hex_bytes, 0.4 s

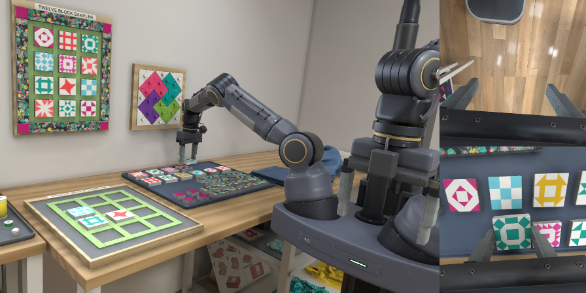R -106 355 1455, 0 100 0, -68 0 -73, 56. L 267 192 499, 0 100 0, 70 0 -71, 110. Base. Camera 421, 2 19 98, 100 -9 0

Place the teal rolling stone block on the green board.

976C7C7B6800800800894800800800800800800000800800800
